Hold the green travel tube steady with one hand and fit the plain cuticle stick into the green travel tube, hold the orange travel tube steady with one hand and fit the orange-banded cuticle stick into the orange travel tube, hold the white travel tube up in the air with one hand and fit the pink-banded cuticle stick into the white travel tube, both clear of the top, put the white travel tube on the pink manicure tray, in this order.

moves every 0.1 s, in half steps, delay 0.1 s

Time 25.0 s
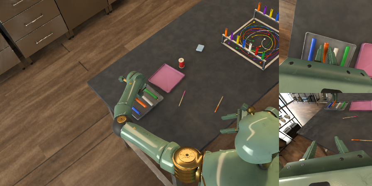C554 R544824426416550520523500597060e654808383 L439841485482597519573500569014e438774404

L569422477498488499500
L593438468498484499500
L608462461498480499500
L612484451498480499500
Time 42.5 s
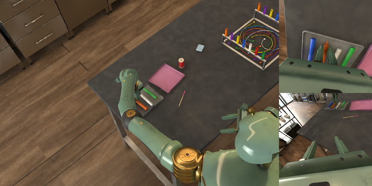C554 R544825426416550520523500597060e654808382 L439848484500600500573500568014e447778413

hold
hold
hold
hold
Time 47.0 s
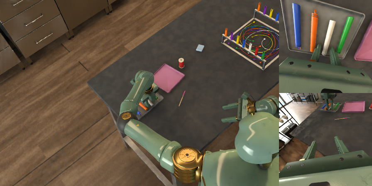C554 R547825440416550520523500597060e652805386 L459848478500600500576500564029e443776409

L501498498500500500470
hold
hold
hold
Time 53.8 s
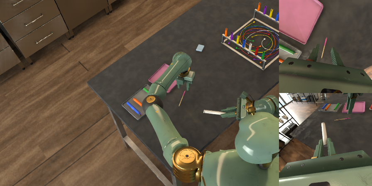C554 R546825441416550520523500597014e651805387 L505837490500600499592500461039e469776428

hold
hold
L502506505500500500495
L506514513502500501483
L509526522
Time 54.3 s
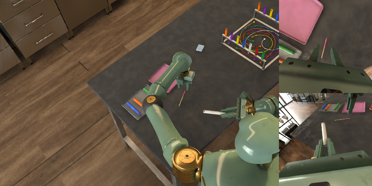C554 R546825440416550520523500597014e651805387 L505837491500600499592500460034e470776428

L510536527
L509542518
L504540508
L499530502
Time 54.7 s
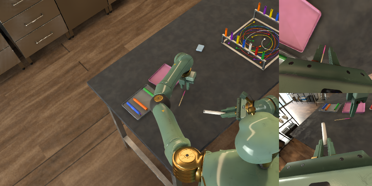C554 R546825440416550520523500597014e650805387 L508845495500600499592500461022e478780430

L500518500500500500497
L500508500500500500497
hold
hold
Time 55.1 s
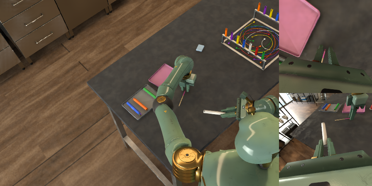C554 R546825440416550520523500597014e650805387 L508850496500600499592500461019e480783430

hold
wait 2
L499498497500500500481
hold
hold
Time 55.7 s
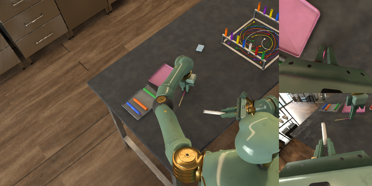C554 R546825440416550520523500597014e651805387 L508850496500600500592500461002e479783430

hold
L500492500
L500480500
L498458493500494500500
L495430484500482500500
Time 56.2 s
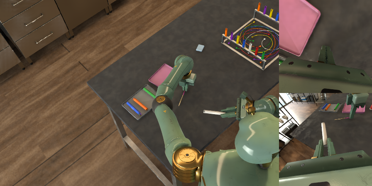C554 R546825440416550520523500597014e651805387 L508848496500600500592500461003e479782430

L491414465500464500500e443450487
L485414444498440499500e428444476
L478430423497418497500e419450466
L473454411496402499500
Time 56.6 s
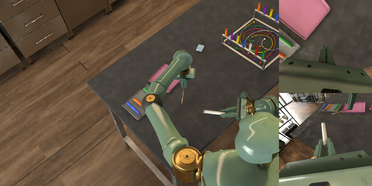C554 R546825440416550520523500597014e650805387 L506831489500600501599500487003e467772427

L472476404496394499500
L472490402496392499500
L473498404496394499500
L475500411496402499500
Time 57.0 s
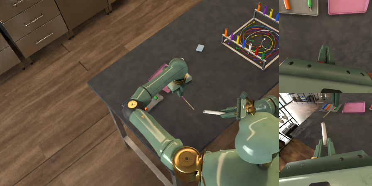C554 R546825440416550520523500597014e651805387 L499824469500600501580499561003e449766416

L479500425496418499500
L485500444496440499500
L492500468496464499500
L498500487498484499500
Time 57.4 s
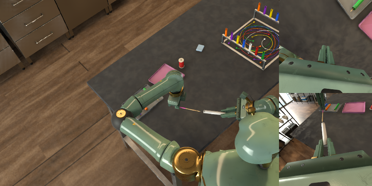C554 R546825440416550520523500597014e651805387 L495824454501600500530499595003e439764406

hold
hold
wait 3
L503498499501500503500
L511498498
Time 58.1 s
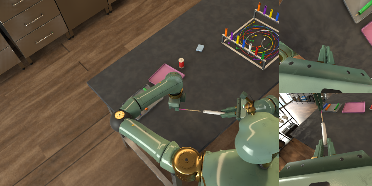C554 R546825440416550520523500597014e650805387 L494825452501600500523500597003e438764405

L523500495
L535500491
L546498488e523488525
L553498486
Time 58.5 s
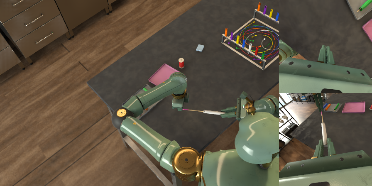C554 R546825440416550520523500597014e650805387 L499825451500600500523500597003e441764408

L558498486
L558500484
L558500486
L551498486
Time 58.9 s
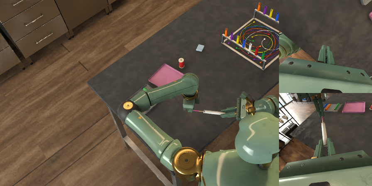C554 R546825440416550520523500597014e650805387 L512825448500600500523500597003e447762414

L544498488
L530498491
L518500496
L510500497
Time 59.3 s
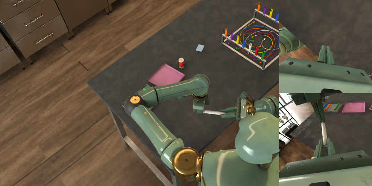C554 R546825440416550520523500597014e650805387 L521824446500600500523500597003e454761420

hold
L501498498
hold
L500498500500500500533
hold
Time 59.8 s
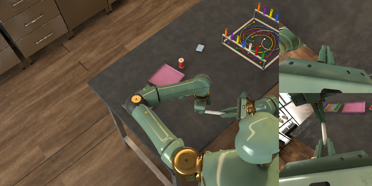C554 R546825440416550520523500597014e651805387 L522825446500600500523500597003e455761420

hold
hold
L501500498499500497500
L512500496498500489500
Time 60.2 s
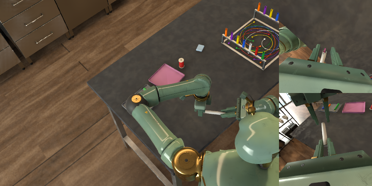C554 R546825440416550520523500597014e650805387 L523824446500600500523500597036e455761420

L523500493494500479500
L532500492491500470500
L535498491491500463464
L522498493496500475500
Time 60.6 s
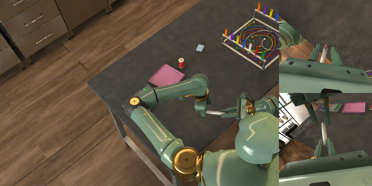C554 R546825440416550520523500597014e650805387 L527825445514599496523501597036e452764419

L508498496
hold
R498500499501500503540
R496500499501500503540
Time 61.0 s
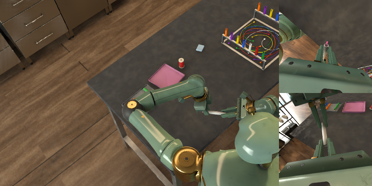C554 R546825440416551520523500597014e651805387 L530825444524597494523500597014e450766417

R496498499500502500534
R500498500500502500500
hold
hold
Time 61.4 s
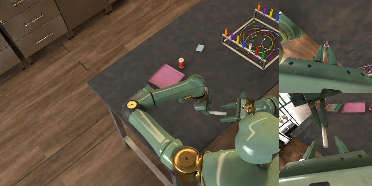C554 R546824440416550520524500597060e651805387 L530825444525597494523500597014e450766417

L497500501
L480500510500496500500
L461498523500486500500
R501500498 L441498548500468500500
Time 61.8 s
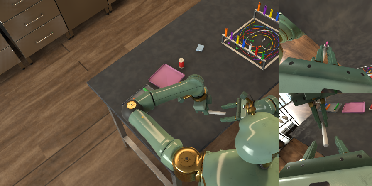C554 R546825440416550520524500597060e651805387 L528825445525597494522500598014e449766416

R505500498500500500510 L428500575500448500500
R519498494 L427500598500426500500
R533498490500500500517 L430498613502408501500
R551500488 L432498620502400501500e513488513
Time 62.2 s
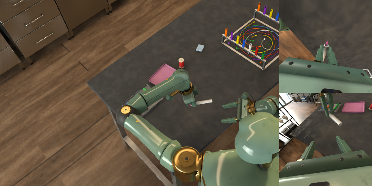C554 R548824440416550521524500597070e652805386 L514825460526597503484501599014e444766411

R563500483500498500516 L428500623502398501500
R567500483 L426500625501400503500
R565500484500500500508 L427506621501400503500
R553500486 L433520610504406501500
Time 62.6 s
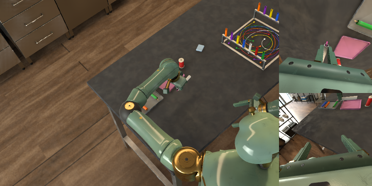C554 R561825437416550520523500597101e662804379 L498825487516597519420501560014e449764416

R540500488 L442536594504420501500
R523498493 L457552570503442503500
R510498497 L473566543503462503500
L487568521502480501500
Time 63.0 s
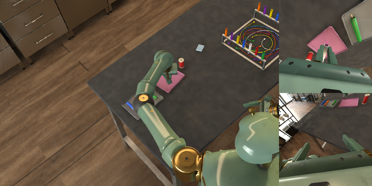C554 R570825434416550521524500597109e669803374 L485833507502597525400500505014e462768425

L496560507
L502542501502500501500e511516504
L503524499e506506502
L501510498
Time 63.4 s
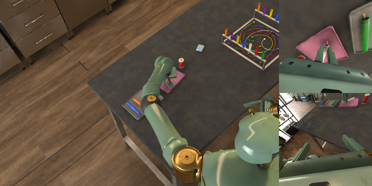C554 R570825434416550521524500597109e669803373 L483846510499597526400500496014e468774427

hold
hold
hold
L500498500500500500514
hold
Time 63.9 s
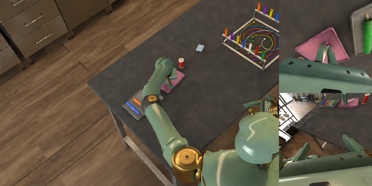C554 R570825434416550520524500597109e669803373 L483847510499597526400500497014e468775427

hold
hold
L501492498
L501480498
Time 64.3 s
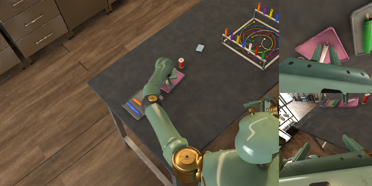C554 R570825434416550520524500597109e669803373 L483847510499597526400500497028e468775427

L499460496
L499436489
L501418473500500500518
L502414452
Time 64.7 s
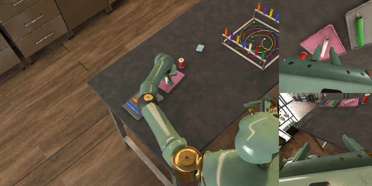C554 R570825434416550520524500597109e669803373 L483836509499597526400500497028e465770426

L501428435500500500540
L502452425498500499540e441464457
L504474434498500499534
L503490453
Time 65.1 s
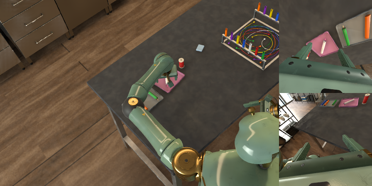C554 R570825434416550520524500597109e669803373 L484822495499596527400500497101e451761417

L501498473
hold
L501500498498500499500
L501500498
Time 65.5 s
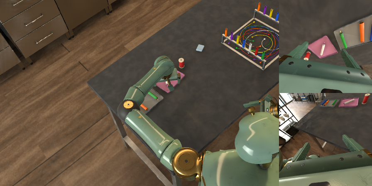C554 R570825434416550520524500597109e669803373 L484822490499596527400500496110e447760414

hold
hold
hold
hold
